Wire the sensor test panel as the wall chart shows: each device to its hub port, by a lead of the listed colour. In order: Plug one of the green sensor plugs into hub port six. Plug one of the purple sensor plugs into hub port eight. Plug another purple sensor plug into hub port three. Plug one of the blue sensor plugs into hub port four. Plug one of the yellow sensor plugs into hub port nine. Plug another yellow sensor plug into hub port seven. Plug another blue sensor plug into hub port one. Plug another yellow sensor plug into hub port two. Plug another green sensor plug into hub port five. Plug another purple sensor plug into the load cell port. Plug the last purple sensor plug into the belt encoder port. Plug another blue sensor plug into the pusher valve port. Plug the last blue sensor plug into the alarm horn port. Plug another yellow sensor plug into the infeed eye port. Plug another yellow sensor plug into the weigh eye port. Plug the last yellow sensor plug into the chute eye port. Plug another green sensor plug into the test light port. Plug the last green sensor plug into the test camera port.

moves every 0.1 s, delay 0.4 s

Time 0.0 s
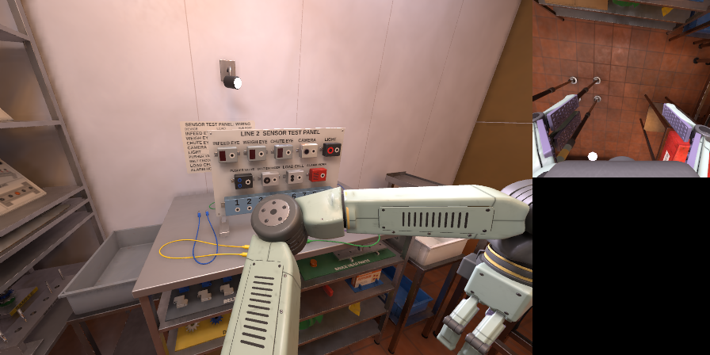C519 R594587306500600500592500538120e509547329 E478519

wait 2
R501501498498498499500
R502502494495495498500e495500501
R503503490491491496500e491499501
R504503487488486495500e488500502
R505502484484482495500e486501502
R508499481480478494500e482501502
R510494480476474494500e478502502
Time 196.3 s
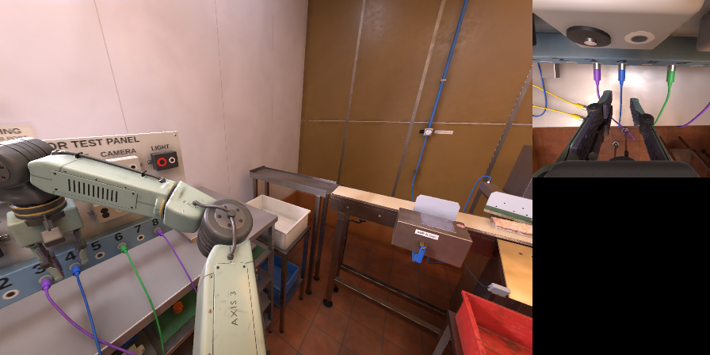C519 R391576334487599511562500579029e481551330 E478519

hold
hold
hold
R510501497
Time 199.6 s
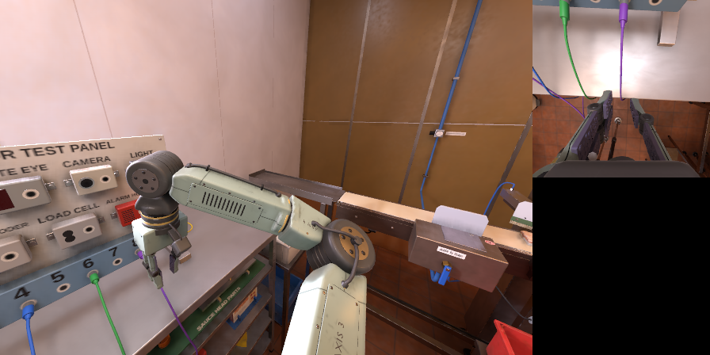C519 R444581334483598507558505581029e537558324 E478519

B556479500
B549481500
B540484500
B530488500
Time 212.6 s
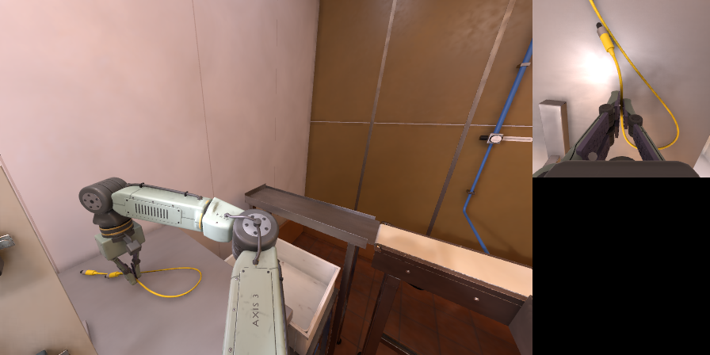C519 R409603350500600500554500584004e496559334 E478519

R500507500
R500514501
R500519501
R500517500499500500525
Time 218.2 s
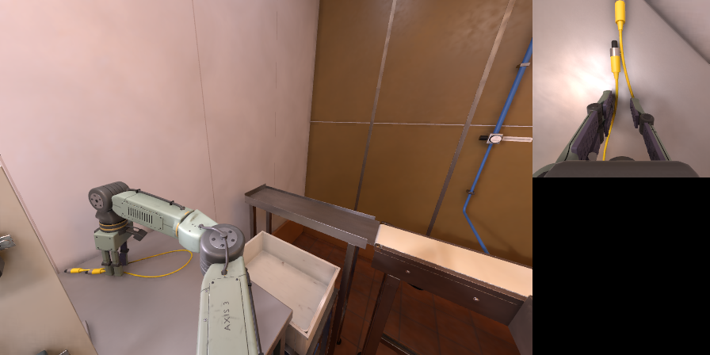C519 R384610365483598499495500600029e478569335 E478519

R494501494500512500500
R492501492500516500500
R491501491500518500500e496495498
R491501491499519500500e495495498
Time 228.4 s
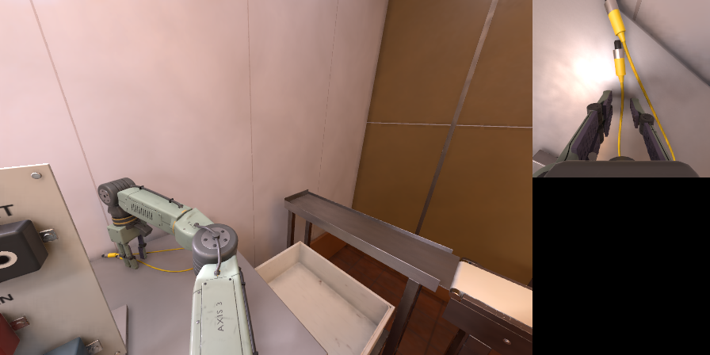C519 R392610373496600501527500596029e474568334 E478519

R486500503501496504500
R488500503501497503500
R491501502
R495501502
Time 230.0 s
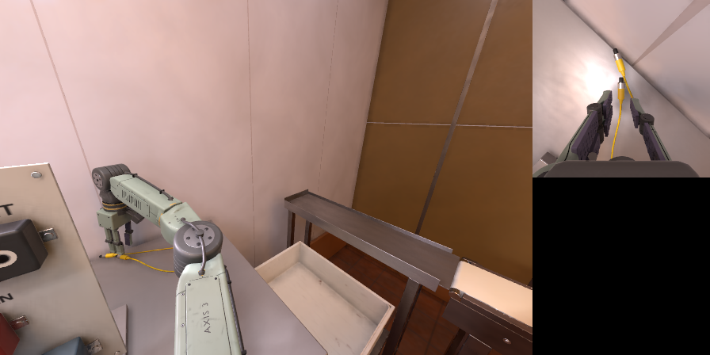C519 R382596377483599503518500598029e465563330 E478519

hold
hold
hold
hold
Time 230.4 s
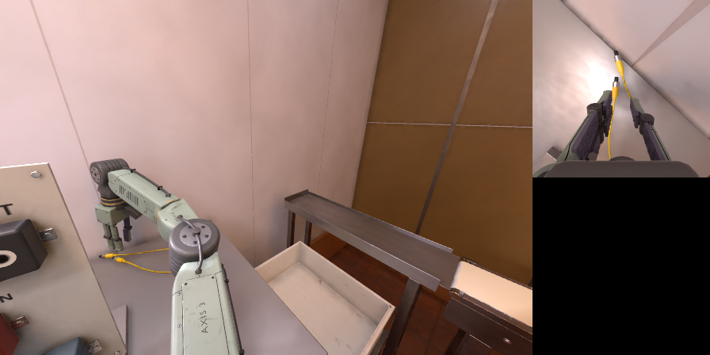C519 R382595377483599503518500598029e465562330 E478519

hold
R506500500500498498500
R512499500499496495500
R520499500499494491500e499491497
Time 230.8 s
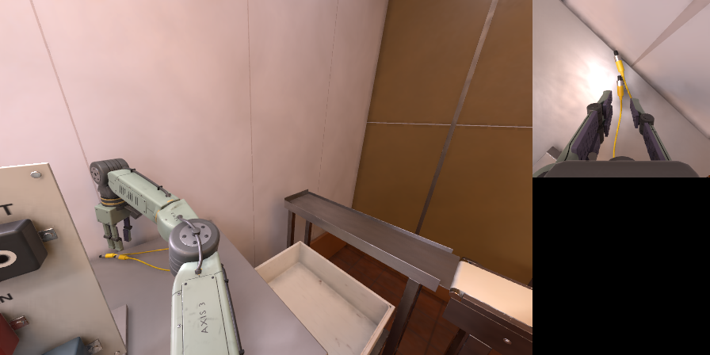C519 R382595377483599503518500598029e465562330 E478519

R525500498499493489500e500492499
R522501499499494491500
R514502500499496494500
R507503501500498497500
hold
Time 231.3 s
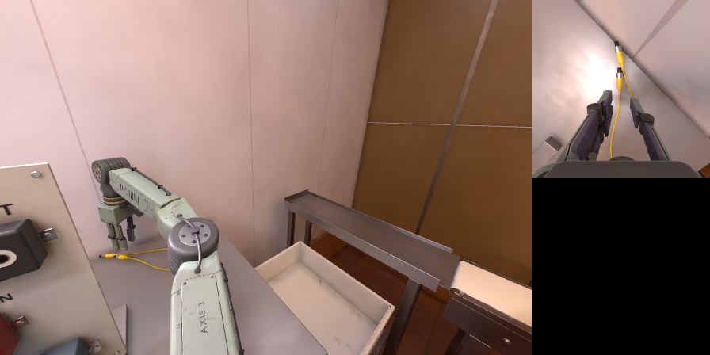C519 R386595376490599501513500599029e465561329 E478519

hold
R501500500
hold
hold
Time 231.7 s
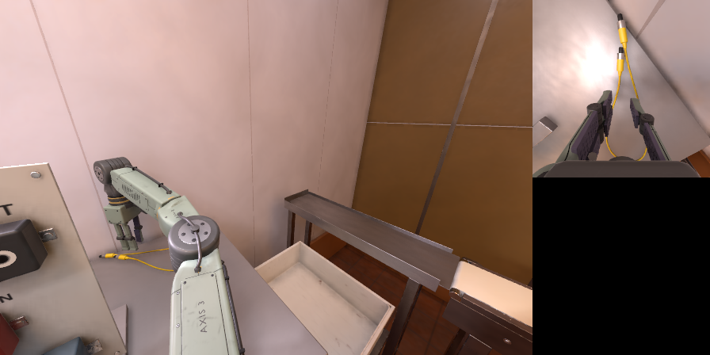C519 R393596376499600500506500600029e466560329 E478519

hold
hold
hold
R501504499500502499500
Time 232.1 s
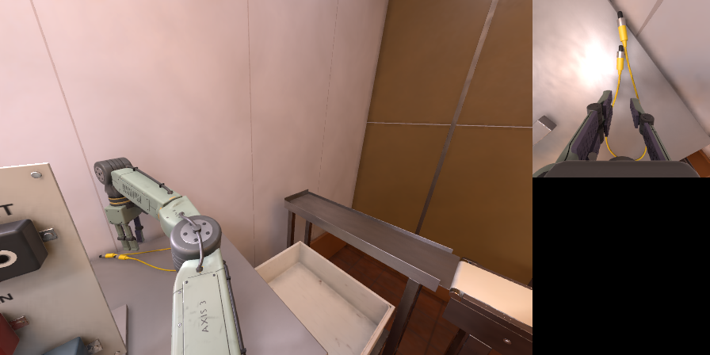C519 R393596376499600500506500600029e467560330 E478519

R504509498499506499500
R507516497499512500500
R510521497500516500500
R509523497500514500500
R506522498500510500500e513508506
R502519498499505500500
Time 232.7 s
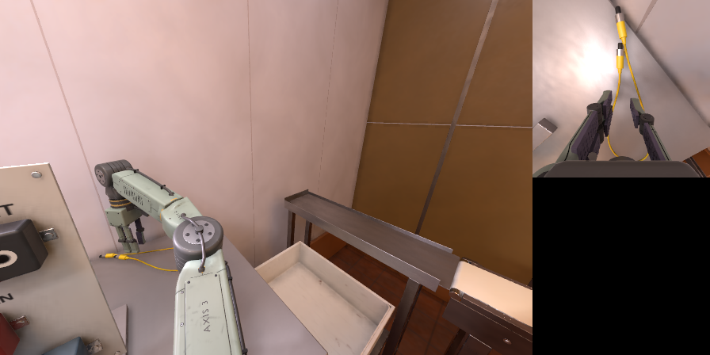C519 R394598376500600500512500599029e467561330 E478519

R500514499
R497508499
R495504498500499500500
R492501497500498500500
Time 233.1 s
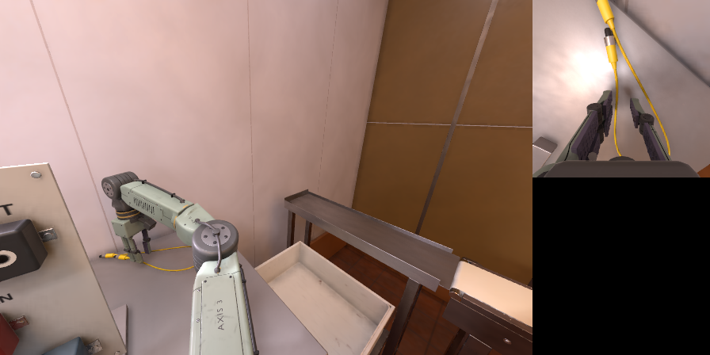C519 R397607375500600500529500596029e475565333 E478519

R491501497500498500500
R490500499500497501500
R489500500501497502500
R487499502501496504500
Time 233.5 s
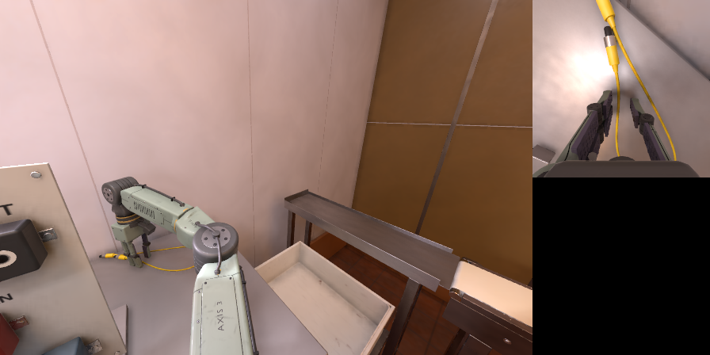C519 R396610374500600499529500596029e475567334 E478519

R486499503501495506500
R486499504501494507500
R486499503502494507500
R487498503502494506500
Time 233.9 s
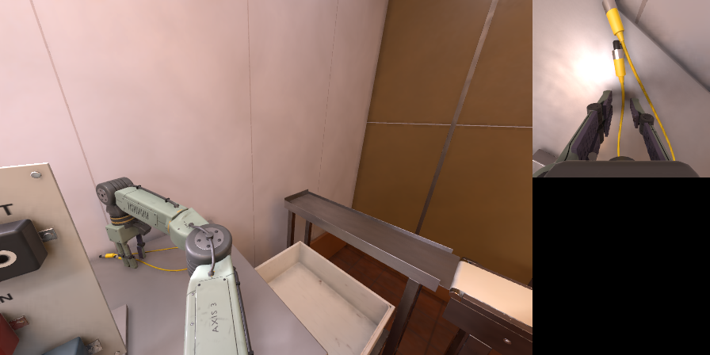C519 R391610374498600500525500597029e471568333 E478519

R487499504502495506500
R487500503501496505500
R488501502500497503500
R491501501
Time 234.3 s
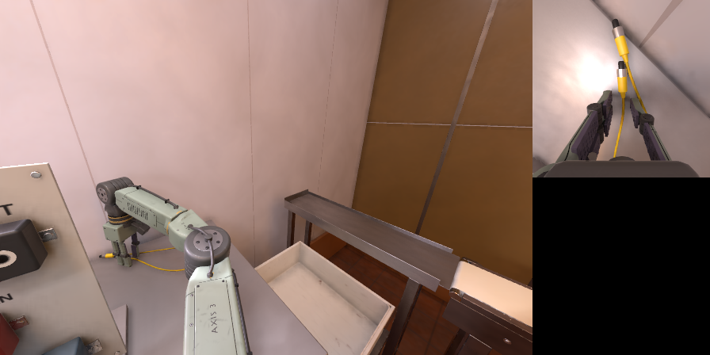C519 R386610375489599501517501599029e470569333 E478519

R495501501
hold
hold
hold
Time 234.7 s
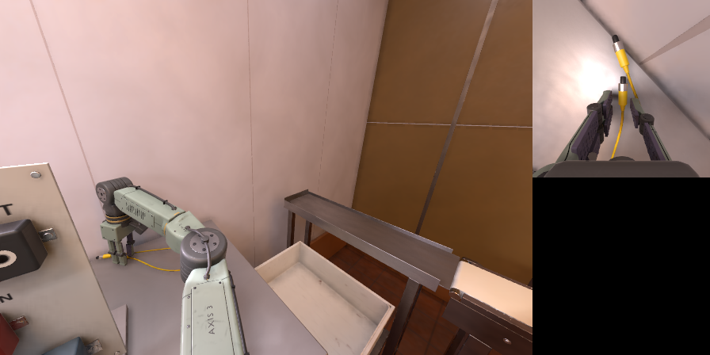C519 R381610376484599501511501599029e468570332 E478519

hold
hold
R498501498500505501500e503497501
R497501496500510501500
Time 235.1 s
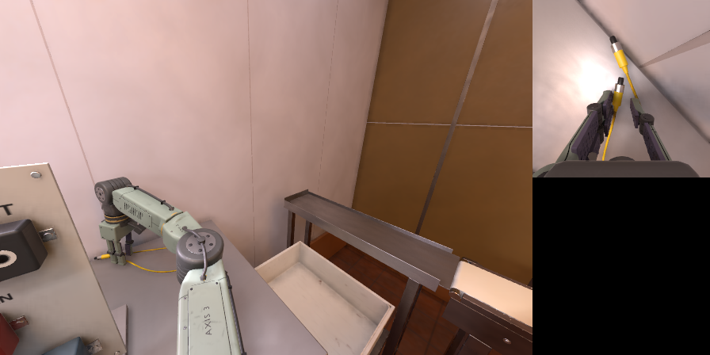C519 R380610376484599501511501599029e466570332 E478519

R496501495501512500500
R496501495501511500500
R497501497500507500500
hold
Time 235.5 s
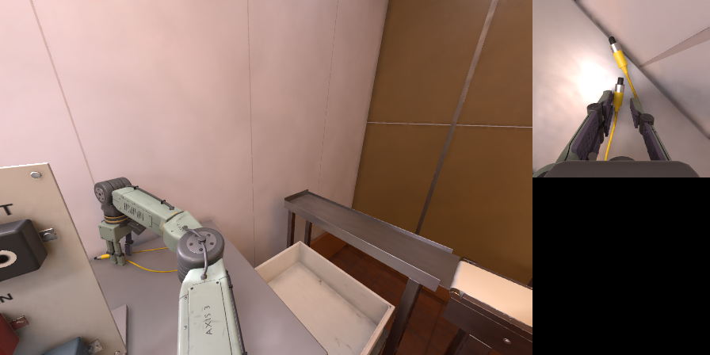C519 R380610376483599502516501599029e467570332 E478519

hold
hold
R498501501500497500500
R496501502500494500471
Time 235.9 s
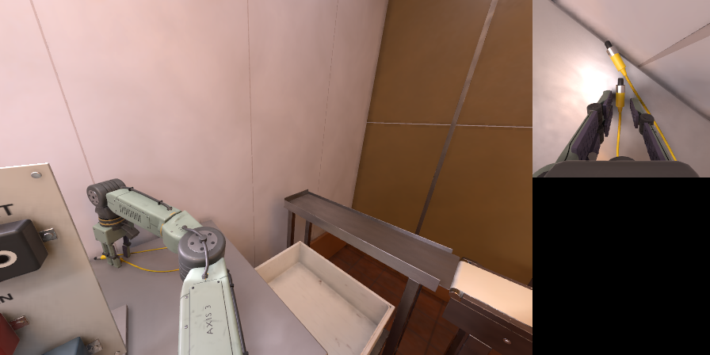C519 R378610374484599504528500596029e467569332 E478519

hold
hold
hold
hold
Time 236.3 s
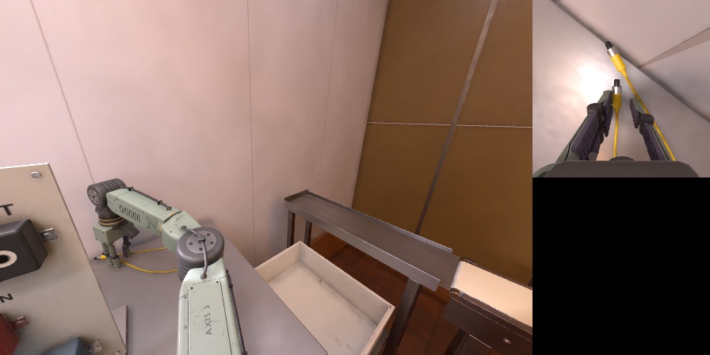C519 R378610374484599504526501597029e467569332 E478519

hold
hold
hold
R500499500
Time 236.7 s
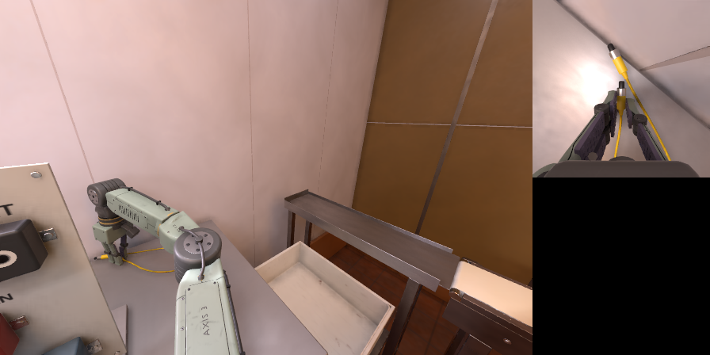C519 R377610375484599503523500597014e465569331 E478519

R500488500500499500500
R500476500
R501469500
R501471500
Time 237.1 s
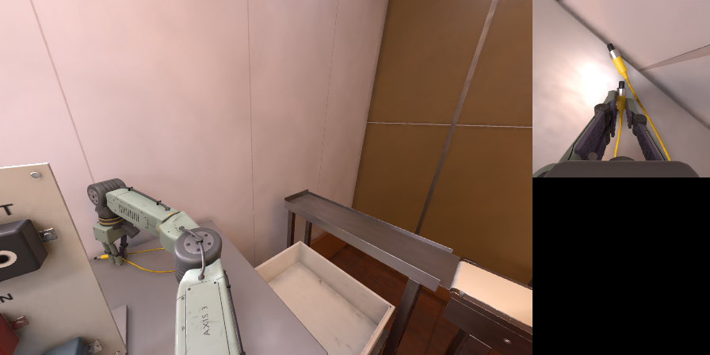C519 R378610375484599503523500597013e465569331 E478519

R500482500
hold
hold
hold
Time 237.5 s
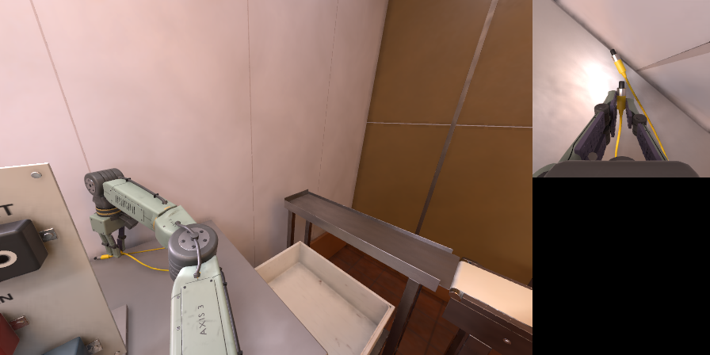C519 R378599375483599503522501597013e463564329 E478519

hold
R504492499505502503500e520493506
R509481498510504507500e541488510
R518463496515506512500
R522450494516507514500
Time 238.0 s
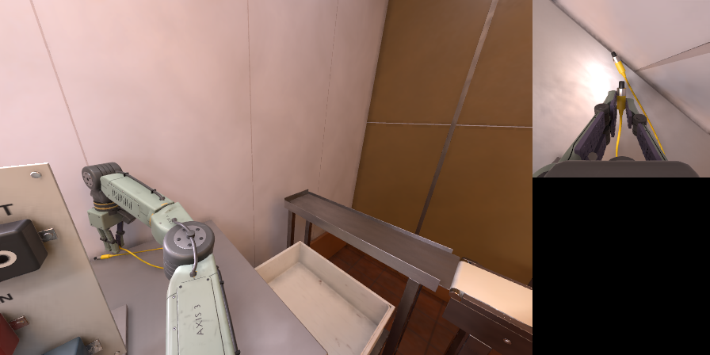C519 R378597375484599503522500597013e462563329 E478519

R525442493516508514500
R525442492514507513500
R525444492511507511500e535486496
R526444491509507509500e526490496
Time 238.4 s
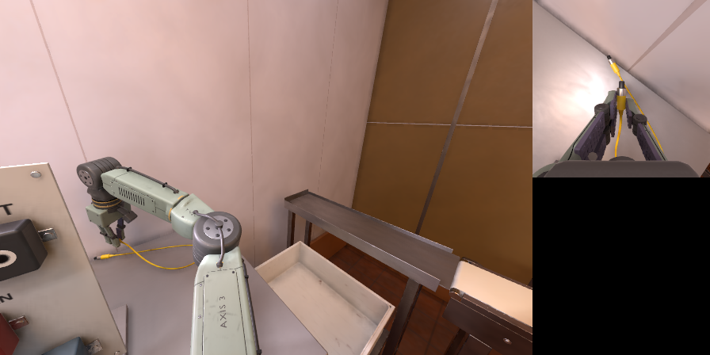C519 R382587374473594520529488595013e476559332 E478519

R527444490507507508500e519495497
R528446490506507507500
R530448490505507507500
R532448489505507507500
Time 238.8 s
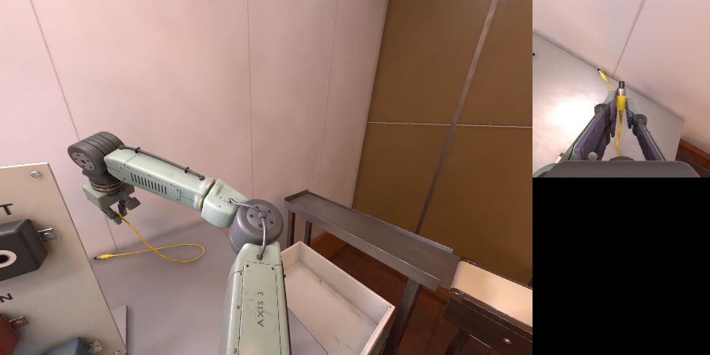C519 R393563370460582541542477587013e497552332 E478519

R534449488505507507500
R536451487505507506500e524480485
R538452486505508506500e526480483
R539454486506508507500e525483484
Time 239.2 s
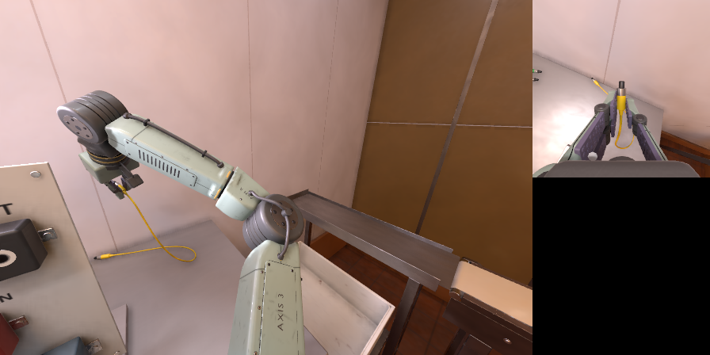C519 R407538365456572553555474580013e508546328 E478519

R540456486507508507500e525487484
R543456486508508508500e527489483
R543457485509509509500
R543457486510509510500
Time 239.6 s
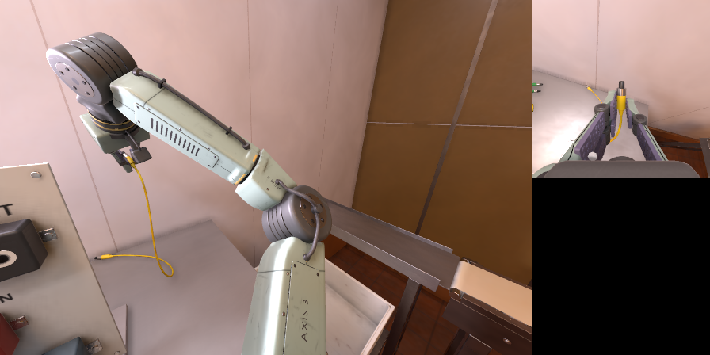C519 R420520360456565562564474572013e515540324 E478519

R542457486512509512500
R542456487515509513500
R541454488518509514500e528502484
R539452489520509516500e527504485
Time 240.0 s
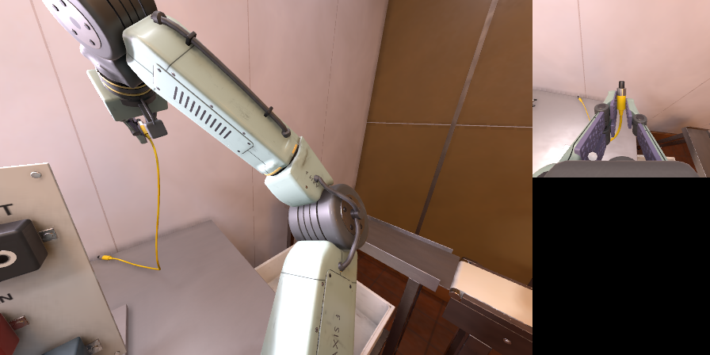C519 R438502354456550575575475561013e526536317 E478519

R533452491522507516500
R526454493522506515500
R518461495519504513500
R512466496516503511500
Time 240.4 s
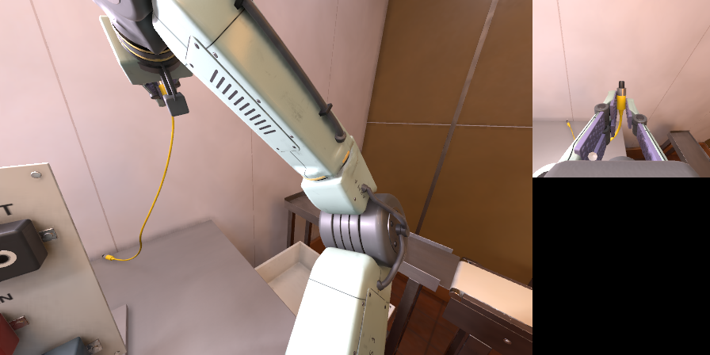C519 R455483348459524588587479545013e537535311 E478519

R507474498513502508500e503503500
R505479499510501507500e503503500
R503483500508501506500
R502485500507501505500
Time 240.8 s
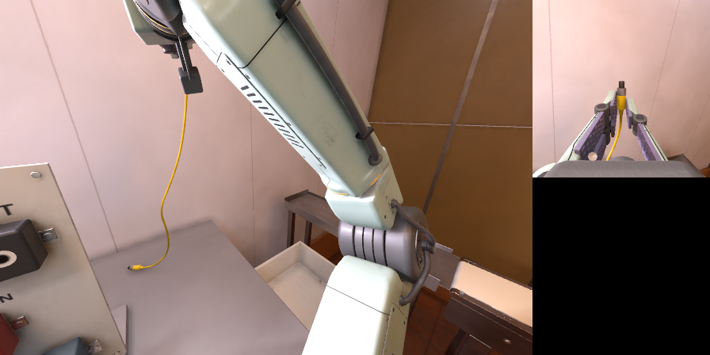C519 R466465345465490593593486534013e544538308 E478519

R501487500506500503500
R502487500506500503500
R502487500506500504500
R501487500506500504500
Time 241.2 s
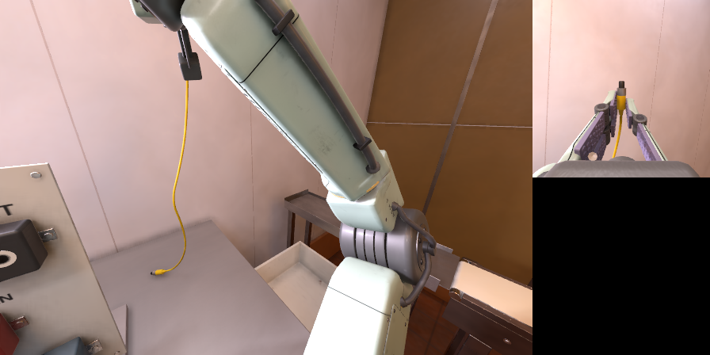C519 R467456345468474591595491530013e545539308 E478519

R500487500506500503500
R501488500506501503500
R500488500506500503500e499499500
R500488500505500503500
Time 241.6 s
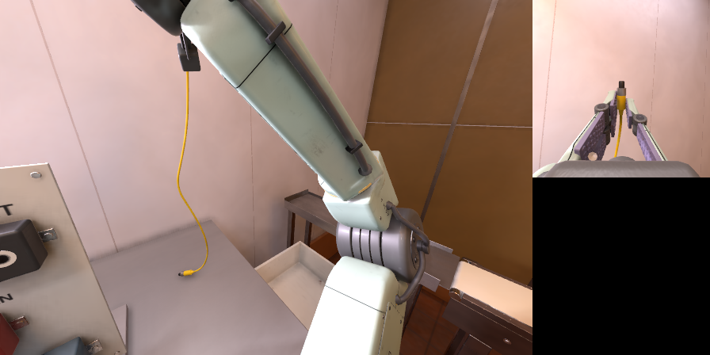C519 R468451345470465589595493530013e544540309 E478519

R500487500505500503500
R499488500505500503500
R499488500505500503500
R499487500505500502500
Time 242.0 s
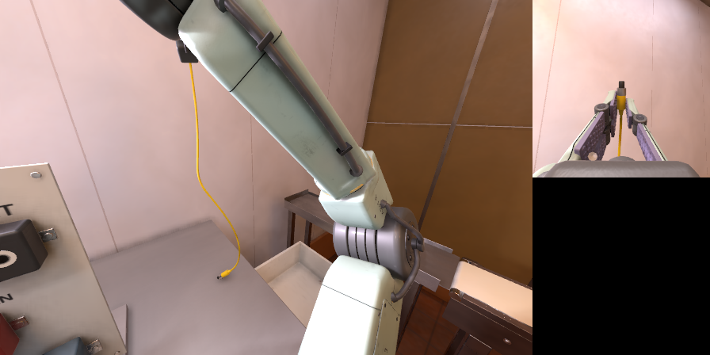C519 R468445345472456585596495529013e543540310 E478519

R499487500505500502500
R499488500504500502500
R498488500504500503500
R498486501505500503500
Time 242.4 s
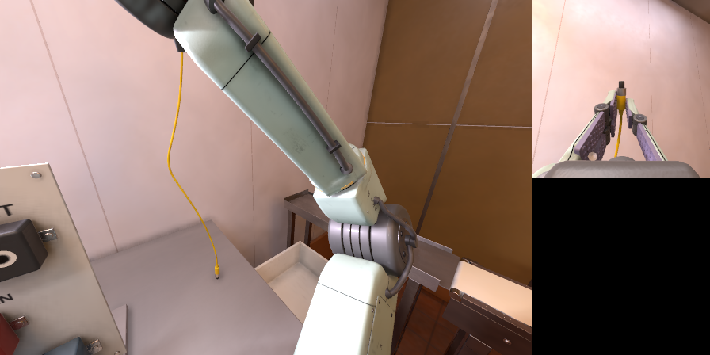C519 R468441345474450583596497529013e541539311 E478519

R498485501505500502500
R498484501505499502500
R498486500e487500508
R499490500502500501500e486502509
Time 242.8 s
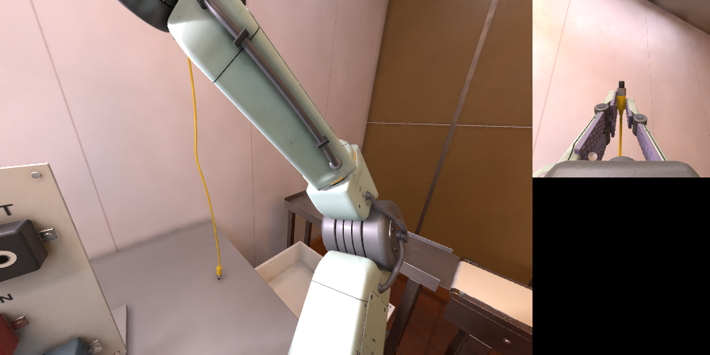C519 R467436345476445580596499528013e539539312 E478519

R500494500
R500497500
R500498499501500501500
hold
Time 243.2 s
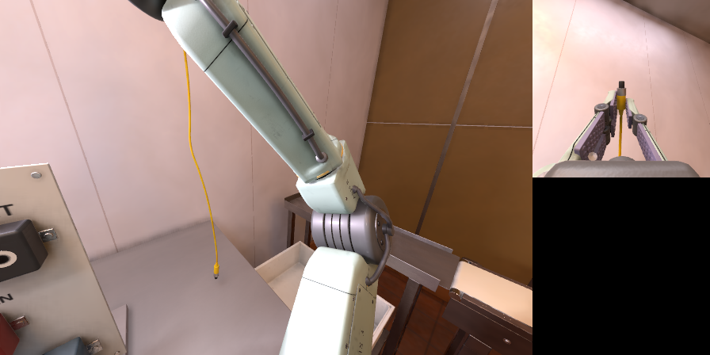C519 R467430345476440576596499529013e535538314 E478519

R500500501
hold
hold
hold
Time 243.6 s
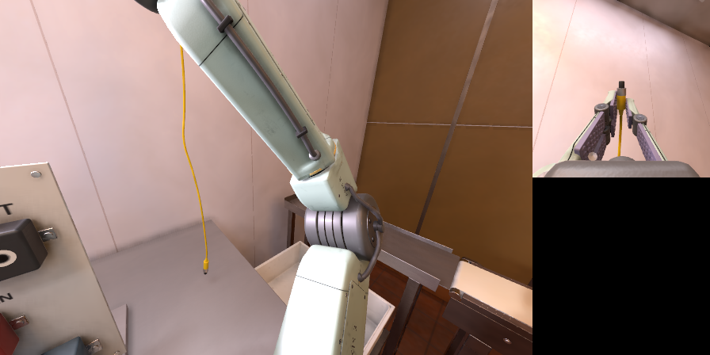C519 R467428345477439576596500529013e533538315 E478519

hold
hold
hold
hold
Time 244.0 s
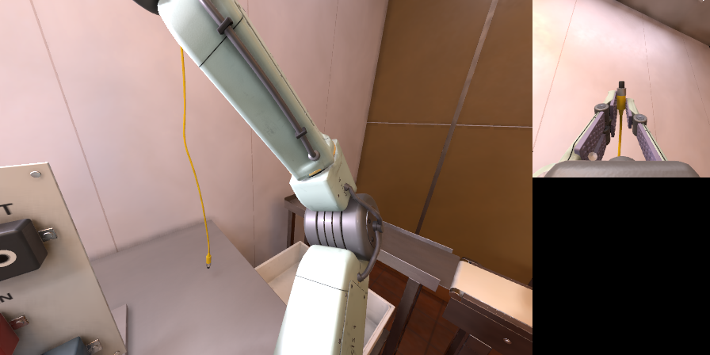C519 R467428345477439576596500529013e533538315 E478519

hold
hold
hold
hold
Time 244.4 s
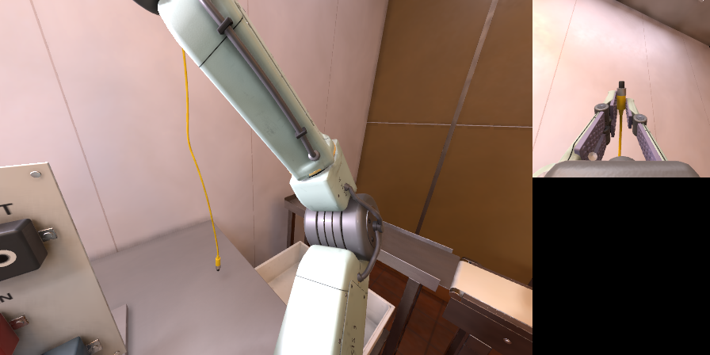C519 R467428345477439576596500529013e533538315 E478519

hold
hold
hold
hold
